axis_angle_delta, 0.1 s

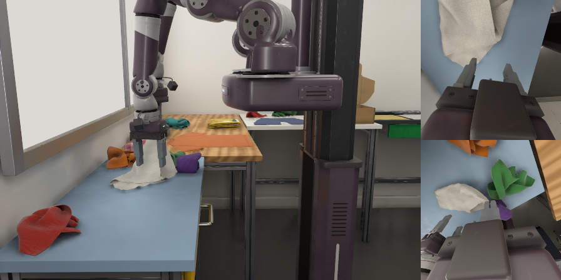R 376 -217 959, -1 0 -100, -45 -89 0, 2. L 363 -12 877, -3 -6 -100, -96 27 1, 62. Base. Camera 183 993 1136, 0 -98 -19, -100 0 -1

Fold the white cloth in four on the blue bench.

right position: 0.0 -0.1 -0.1; rotation: 0.01 0.01 1.00 5.5; gripper: 0.3
left position: -1.0 -1.7 -0.8; rotation: 0.11 -0.09 -0.99 5.1; gripper: 5.6
base: 0.0 0.0 0.0
